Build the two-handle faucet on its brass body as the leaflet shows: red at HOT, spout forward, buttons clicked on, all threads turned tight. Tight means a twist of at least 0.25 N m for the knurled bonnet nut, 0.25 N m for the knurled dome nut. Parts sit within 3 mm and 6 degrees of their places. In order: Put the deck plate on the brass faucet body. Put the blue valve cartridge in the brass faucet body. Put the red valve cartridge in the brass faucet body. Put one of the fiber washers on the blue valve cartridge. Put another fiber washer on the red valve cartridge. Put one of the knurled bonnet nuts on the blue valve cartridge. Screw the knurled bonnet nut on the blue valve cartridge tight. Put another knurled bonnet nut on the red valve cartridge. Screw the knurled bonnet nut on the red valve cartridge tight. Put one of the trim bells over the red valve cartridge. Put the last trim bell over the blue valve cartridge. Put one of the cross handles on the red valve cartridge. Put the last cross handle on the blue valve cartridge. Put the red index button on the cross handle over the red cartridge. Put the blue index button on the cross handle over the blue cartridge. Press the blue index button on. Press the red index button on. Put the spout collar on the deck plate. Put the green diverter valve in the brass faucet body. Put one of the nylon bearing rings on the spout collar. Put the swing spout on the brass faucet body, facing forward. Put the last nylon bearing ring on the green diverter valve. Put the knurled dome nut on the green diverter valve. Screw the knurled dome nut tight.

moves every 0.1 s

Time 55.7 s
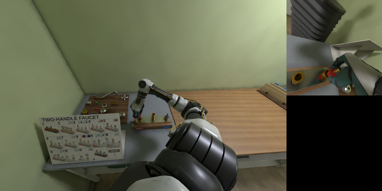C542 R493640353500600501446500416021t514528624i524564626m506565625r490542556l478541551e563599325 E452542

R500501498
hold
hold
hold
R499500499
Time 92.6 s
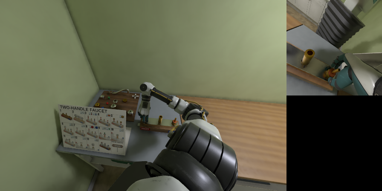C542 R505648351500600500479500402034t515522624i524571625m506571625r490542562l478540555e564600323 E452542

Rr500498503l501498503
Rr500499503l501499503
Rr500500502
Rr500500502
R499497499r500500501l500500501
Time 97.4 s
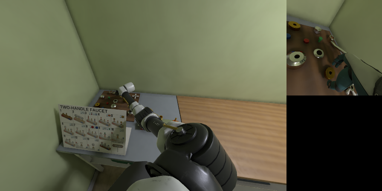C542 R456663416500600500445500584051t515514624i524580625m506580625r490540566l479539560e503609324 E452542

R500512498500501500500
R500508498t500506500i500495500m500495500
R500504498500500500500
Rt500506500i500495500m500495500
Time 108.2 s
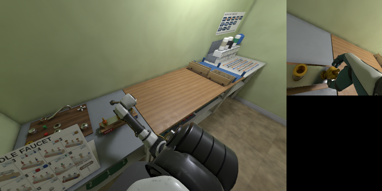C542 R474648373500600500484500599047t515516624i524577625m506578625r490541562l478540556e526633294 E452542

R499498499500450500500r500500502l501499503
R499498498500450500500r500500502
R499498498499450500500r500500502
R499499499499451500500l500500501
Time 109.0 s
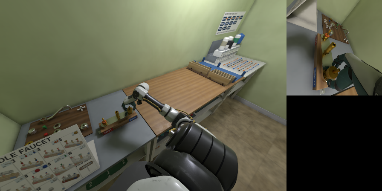C542 R473648372501600501400501493047t515516624i524578625m506578625r490540566l478539560e551613319 E452542

R499498500500453500500t500505500i500496500m500495500
R499498499500456500500
R499498499500465500500t500505500i500496500m500495500
R500498499500475500500t500504500i500496500m500495500
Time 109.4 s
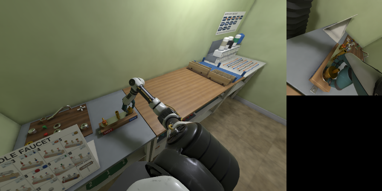C542 R473647372499600501424500435038t515520624i524574625m506573625r490540566l478539560e533612325 E452542

R500498498500492499500t500499500i500496500
R501498498500508499500t500508499m500497499
R502498499500523500500t502522494i499492498m500492497r500500497l501501498
R501498499500535500500t504532490i498488497m500487495
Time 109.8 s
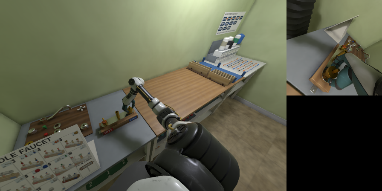C542 R474647372500600500419500441034t514522624i524572625m506571625r490540565l479539559e536612325 E452542

R500498499500543500500t504527492m500488496r500500497l501501497
R500498498500547500500t504524493i498487497m500487496r500500497
R500498498501549501500t503522494i499488497m500488496l500500498
R499498498501548501500t503519495i499489498m500489497r500500497l500500498
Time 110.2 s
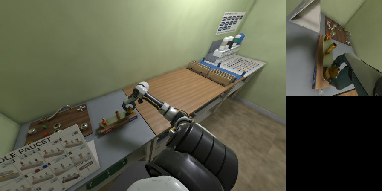C542 R473648372501600500400501505033t514523624i524572625m506571625r490540561l479540556e553613318 E452542

R499498498500548501500t503517496i499491498m499491497l500500498
R498498498500549501500t503515497i499492499m499492498r500501497l500501498
R498498498501550500500t503514497i499493499l500501498
R498498499501550500500t503514497i499494499m500493498r500501498l500501498
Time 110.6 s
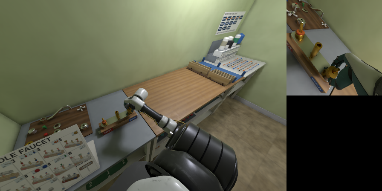C542 R473648372500600500428500570033t514522624i524571625m506570625r490541558l478541553e547624305 E452542

R498498499500550500500t503513497m500494498r500501498l500501498
R498498500500551500500t503512498i499495499l500501498
R498498500501552500500r500501499
R498498499501553499500r499501499
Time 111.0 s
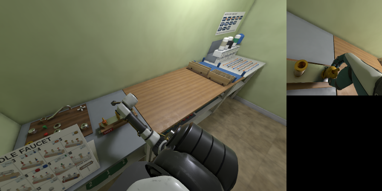C542 R474648373499600500495500600034t515521625i524571625m506570625r490542556l478542551e522633293 E452542

R498498500500552499500t503515497i499495499
R498498500500547500500r500501499
R498497500501541500500t502509498i500497499m500497499r500501500
R499497500501531499500t501502500i500499500m500499500r501500500
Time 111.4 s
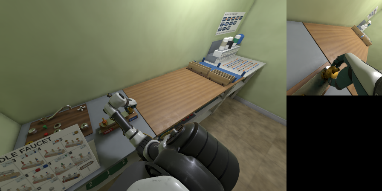C542 R474648372499600500561500579034t514522624i523571625m506570625r490543556l478542551e504630294 E452542

R499497501501520499500t501498500i500502500m500502500r500499500
R499497500500510500500t501497500i500504500m500504500
Rt502495500i500507500m500507500r500499501l500499501
Ri500505500r500499502l500498504
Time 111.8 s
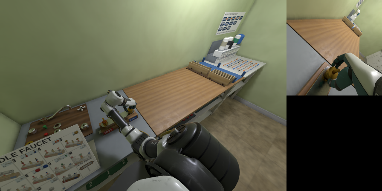C542 R474647372500600500575500566042t514518625i524575625m506574625r490542556l478542551e500628296 E452542

Rr500499506l500499503
R500498499501498500500t500499500r500499504l501499505
R499499499501491500500t500501500
R500499498500482500500t500501500r500500505l500500503
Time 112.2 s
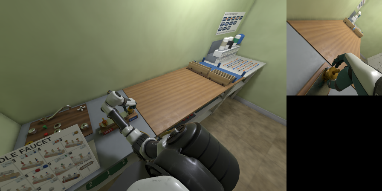C542 R474648373500600501571500571048t515515625i524578625m506578625r490540561l478540556e501629295 E452542

R500499498500471500500l500500502
R500499499500461500500
R501498499500454500500m501500500
R501498499500450500500l501500501
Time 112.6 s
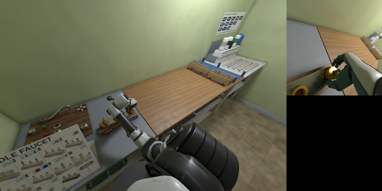C542 R474648373500600500523500597047t515516625i524578625m506578625r490540565l478540558e514633292 E452542

R500498499501449500500
R499498499501449500500l500499501
R499498498500450500500l500499501
R499498498499450500500
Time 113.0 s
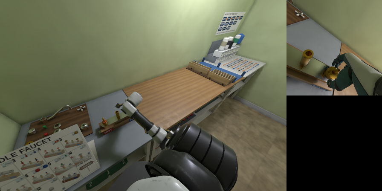C542 R473648373501600501448500585047t515516625i524578625m507578625r490540566l478539559e539630300 E452542

R499499499499451500500
R500499499499451501500
R500498499499453501500
R499498500500454500500
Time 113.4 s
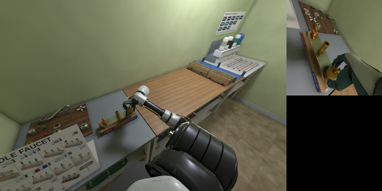C542 R473648372501600501404500528047t515516625i524578625m507578625r490540566l479539560e554616314 E452542

R499498501500453500500
R499498500499451500500t500503500i500498500m500498500
R499498500499453500500t500505500i500496500m500495500
R499498499500456500500t500505500i500496500
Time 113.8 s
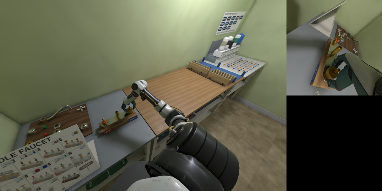C542 R473648372500600501409500458043t515518625i524576625m507576625r490540566l479539560e541612323 E452542

R500498499500465500500t500505500i500495500m500495500
R500497499500476500500t500505500i500496500m500496500
R500497498500491500500t500502500i500499500m500499500
R501498498500507499500t501515497i499494499m499494498r500500499l500500498
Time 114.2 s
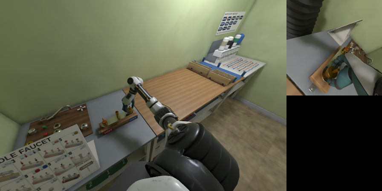C542 R473648372499600500430500429036t515521625i524572625m507572626r490540566l479539560e530611326 E452542

R501499499500523499500t502526492i499489497m499489496r500500497l501500497
R501499499500535500500t502520495i499492498m499492497
R500498498500543501500i499490498m500490497r500500497l501501497
R500498498500547500500t503519495r500500497
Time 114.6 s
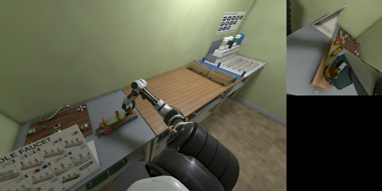C542 R473648372500600500405500469033t514523624i524572625m506571625r490540563l479539556e545612322 E452542

R499498498501548500500t503520495i499489498m500489497l500500498
R499498498501548501500t503518495i499490498m500490497r500500497l500500498
R499498498501549501500t503517496m500491498l500500498
R498498498500549501500t503516497i499492499m500492498r500501497l500501498
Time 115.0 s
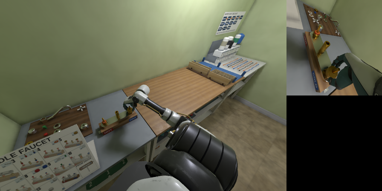C542 R473648372500600500408500539033t514523624i524572625m506571625r491540559l479540554e554617312 E452542

R498498499500549500500t503515497l500501498
R498498499501550500500t503515497i499494499m500493498r499501498
R498498499501550500500t503513497m500494498l500501499
R498498500500552500500t502512498i499495499m500495499r499501499l500501499
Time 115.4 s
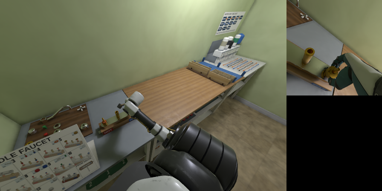C542 R473648372499600500450499587034t514522625i524571625m507571625r490541557l479541552e535631297 E452542

R498498500500552499500t503511498i499496499
R498498500500552499500m500496499r500501499
R499498500500551499500r500501499
R499498500500548499500
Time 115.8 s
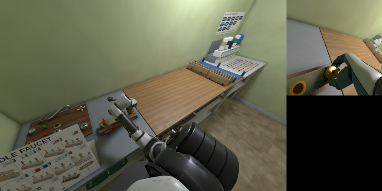C542 R474648373499600500534501594035t514521625i523571625m507570625r490542556l478542551e511632292 E452542

R498498500500541499500t502508499i500498500m500497499
R498497500501530499500t500502500i500499500m500499500
R499497500501517499500t500499500i500502500m500502500r500499500
R499498500500501500500t501497500i500504500m500504500
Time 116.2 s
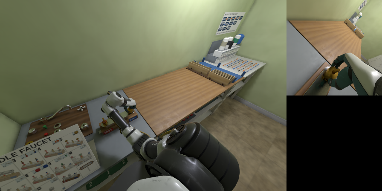C542 R474648373500600501572499570037t513519625i523571625m507571626r490542556l478542551e501628295 E452542

R499499499500486500500t502494500i500507500m500507500r500499501l500500501
R500499498500471500500i500505500m500506500r500499502l500498504
R501498498500460499500t501498500r500499506l500499503
R501498498500454499500r500499505l501498505
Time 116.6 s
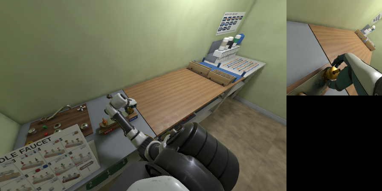C542 R474648373500600500540500592049t515514625i523577625m507578626r490541559l478540554e509632292 E452542

R500498498500451500500l501500503
R500498499500449500500t500501500r500500502l500500503
R499498499500448500500r500500502l500500502
R499499499500449500500r500500502
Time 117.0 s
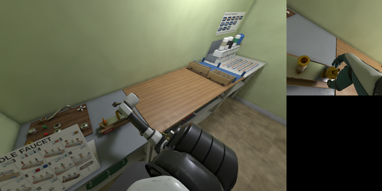C542 R474648373501600501465500594048t515515625i523578625m507578626r490540563l478540558e532632296 E452542

R499499499500450501500r500500502
R499498498499451501500r500500502l501500501
R500498498499452500500r500500502
R500499500499453500500
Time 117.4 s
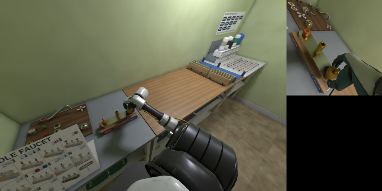C542 R473648372501600501410500544048t515515625i523578625m507578626r490540565l479540559e553619311 E452542

R499498501499454500500l500499501
R499498500500453500500
R500498500500451500500t500503500i500498500m500497500
R500498500499453500500t500506500i500495500m500494500
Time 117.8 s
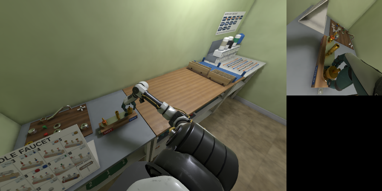C542 R473648372501600501403501475047t515516625i523577625m507578626r490540566l479539560e547613321 E452542

R499498500499456500500
R499498499500464500500t500506500i500495500m500494500
R499498498500476500500t500502499i500499500m500499499
R501498498500487499500t501511497i500495499m500496498r500500499l500501498
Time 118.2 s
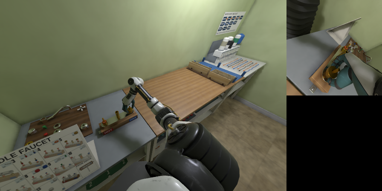C542 R473648372499600500430500429037t515521625i523573626m507572626r490540566l479539560e530611326 E452542

R501498498500495499500t501522494i499491498m499492497r500500497l501500497
Rt501527492i499488497m499488496l501500497
Rt501525493r500500497l501501497
Ri499487497m500487496r500500497l501500497
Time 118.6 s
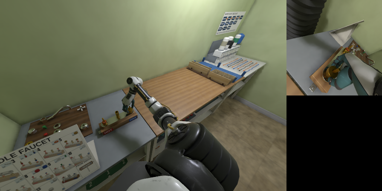C542 R473648372500600500433500426033t515524624i524572625m505571625r490540563l479539556e528611326 E452542

Rt501523493i499488497m500488496r500500497l500500498
R500497498500502500500t501521494i499490498m500490497r500500497l500500498
R500497499500509500500t501520495m501491498r500500497l500500498
R500498499500518500500t501519496i499492499m501492498l500501498
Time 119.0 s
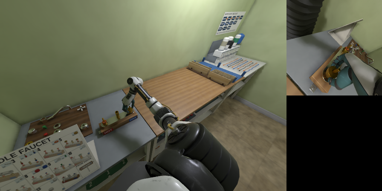C542 R473648372500600500428500430033t515523624i524571625m506571625r490540559l479540554e530612326 E452542

R500498499501529500500t501517496r500501498l500501498
R500498499501539500500t501516497i498493499m500492498
R500498499500545501500t501514496m500493498r500501499l500501499
R500498499500548501500t501513497i498494498m500494498r499501499
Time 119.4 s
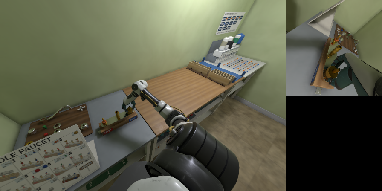C542 R473648372500600500403501477034t514523624i524572625m507571625r490541557l478541552e547612321 E452542

R500498499500548501500t502511498i499495499l500501499
R499498499500547500500r500501499
R498498499500548500500t502514497i499493499m500493498r500501499
R498498499501550500500r500502499
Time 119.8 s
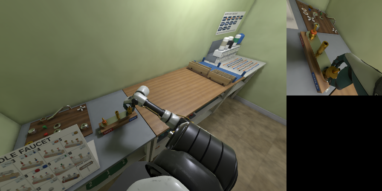C542 R473648372500600500412500548034t514522624i524571625m507571625r490542556l478542551e553619311 E452542

R499498499501549500500
R499498500500549500500t502514497i499494499
R499498500500550500500
R499498500500552499500
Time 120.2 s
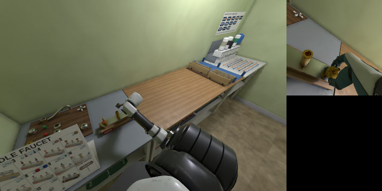C542 R474648372499600500467499595034t515522624i524571625m507571625r490543556l478542551e533632296 E452542

R499498500500553499500t502513498i498495499m499495499
R499498500500552499500
R499498500500548499500t502513498
R499498500499545499500t502511498i499496499m500496499
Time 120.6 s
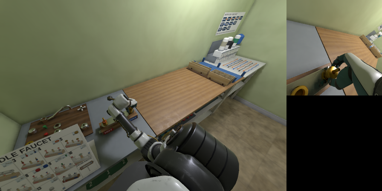C542 R474648373499600501534500594034t514521625i523571625m506571625r490543556l478542551e509632292 E452542

R499497500499536499500t501505499i500499499m500499499
R499497500500524499500t501500500i500501500m500501500
R499498499500509500500t501498500i500503500m500503500
R499498499499493500500t502496500i500505500m500505500
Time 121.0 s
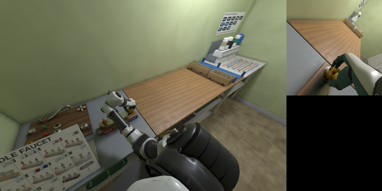C542 R474648373500600501572499569037t513519625i523571625m506571625r490543556l478542551e501629295 E452542

R500499499499478500500t502495500i500506500m500507500r500499502l500499501
R500499498499465499500m500505500r500498506l501498506
R500499498500456499500r500499504l500499504
R500499498500451500500t500500499r500497504l500499503
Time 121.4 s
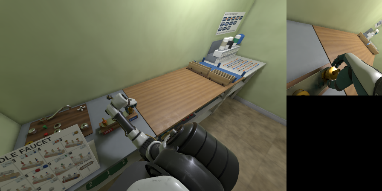C542 R474648373500600500532500595048t515515625i523577625m506578625r490541560l478540555e511632291 E452542

R500499498500449500500r500498504l500500502
R500498499500449500500t500501500
R499498499500449500500
R499499498500450501500r500500502l500500502
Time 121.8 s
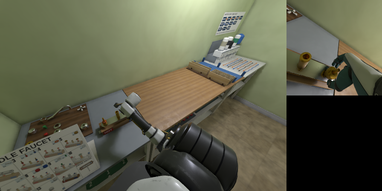C542 R474648373501600501457500590048t515515624i523578625m506578625r490539564l478540557e535631298 E452542

R499499498499450501500
R499498498499451500500r500501501
R500498499499452500500r500501501l501500501
R500499500499453500500
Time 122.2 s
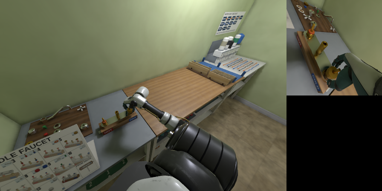C542 R473648372501600501407500537047t515516625i523578625m506578625r490540566l478540559e554617313 E452542

R499499501499453500500
R499498500499452500500l500499501
R499498500499452500500t500505500i501496500m501495500
R499498499499454500500
